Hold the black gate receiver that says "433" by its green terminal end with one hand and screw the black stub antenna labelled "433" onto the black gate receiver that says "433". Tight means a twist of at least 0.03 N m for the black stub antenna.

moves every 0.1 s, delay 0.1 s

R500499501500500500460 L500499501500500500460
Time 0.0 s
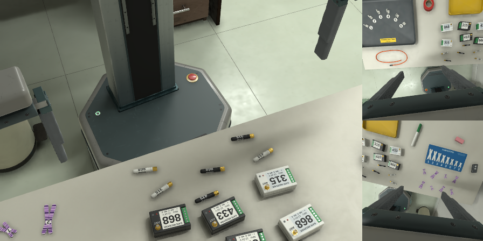C554 R437637326500600500410500456128e366582373 L572637391500600500410500456128e621581460

R504500503500501500460 L497501497500494501460
R511502504501503500460 L491505490499484502460
R519506506501506500460 L483509481499471504471
R526509508502509499460 L477513473499460505500
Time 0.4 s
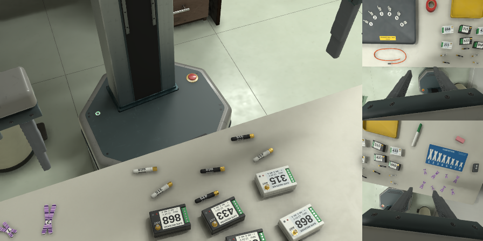C554 R441639327500600501408500460033e368581371 L568639387497600499422497437059e620581457

R529511509502511499472 L474514469499453506500
R531511510502511499500 L472515468499451507500e484503476
R531511510502511499500 L473515469500450507500
R532512510502511499500 L475515470501450508500
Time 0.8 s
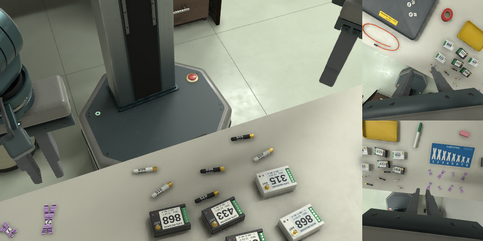C554 R450643329501600503404502471020e375581368 L560644377492600497463494407059e614582449

R532512510502512499500e523499489 L476515471502450509500
R532512510502512499500e524499489 L476515472503450509500
R531512510503513499500e522500490 L478515474503451509500
R531513510503513498500e522502490 L478514475504451510500
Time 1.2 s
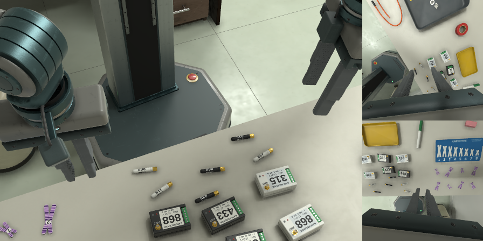C554 R462648332503600506401504487020e382581364 L551650366484598493530498405059e609585442

R530513510503513498500 L479514476505451510500
R531514510502513498500 L480515477506451511500
R531514509502514499500 L481515479507451511500
R531515509503515499500 L483514480508451512500e489507487
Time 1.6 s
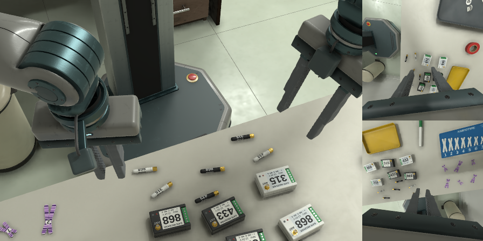C554 R471653335505599509400505502020e389582361 L544655358477597490573510432059e605588437

R531514509503515498500 L484514481509451512500
R530515510503515498500 L485514482510452512500
R530515510503516498500 L485514483511452513500
R529516509503517499500e522505493 L486514484512453513500
